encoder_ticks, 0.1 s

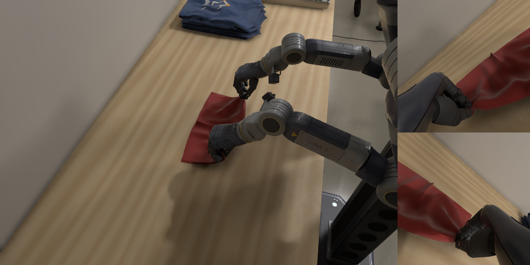R joints 15 -16 -30 111 -19 -59 17, 398 -122 55, 5 -1 -100, 100 -3 5, 0, tips 15 38 126, 22 50 126, 4 50 125, -13 47 122, -28 49 109. L joints 10 -14 -22 111 -13 -58 12, 404 128 54, 6 0 -100, -100 2 -6, 0, tips 14 -37 126, 22 -49 125, 4 -50 125, -12 -47 122, -28 -49 109. Torso joints 681. Base. Camera 280 662 778, 22 -61 -76, -95 -31 -3
2224,1870,1705,3313,1831,1379,2241,0,15,38,126,22,50,126,4,50,125,-13,47,122,-28,49,109,2158,1885,1793,3309,1896,1390,2187,0,14,-37,126,22,-49,125,4,-50,125,-12,-47,122,-28,-49,109,681,0,0,2048

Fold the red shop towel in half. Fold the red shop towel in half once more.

2223,1895,1704,3343,1852,1334,2225,0,16,53,121,21,42,123,5,48,124,-13,48,122,-28,49,109,2157,1907,1791,3342,1904,1342,2180,0,16,-53,121,20,-42,122,4,-47,124,-12,-47,122,-28,-50,109,681,0,0,2048
